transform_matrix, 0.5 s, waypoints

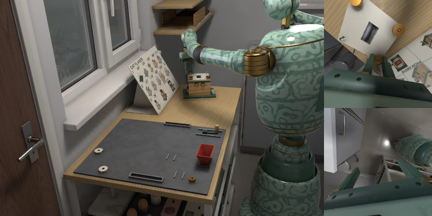R 324 -464 208, 1 0 -100, -86 50 0, 110. L 641 64 131, 0 0 -100, 41 91 0, 24. Base. Camera -638 1407 772, 68 -59 -43, -67 -74 -5
right matrix: -0.505 -0.863 0.005 0.324 -0.863 0.505 0.004 -0.464 -0.006 -0.003 -1.000 0.208; gripper: 0.110
left matrix: -0.911 0.413 -0.002 0.641 0.413 0.911 0.003 0.064 0.003 0.001 -1.000 0.131; gripper: 0.024
base: 0.000 0.000 0.000

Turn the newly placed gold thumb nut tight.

right matrix: -0.505 -0.863 0.006 0.323 -0.863 0.505 0.004 -0.463 -0.006 -0.003 -1.000 0.209
left matrix: -0.044 0.999 -0.007 0.639 0.999 0.044 0.006 0.063 0.006 -0.007 -1.000 0.131; gripper: 0.000
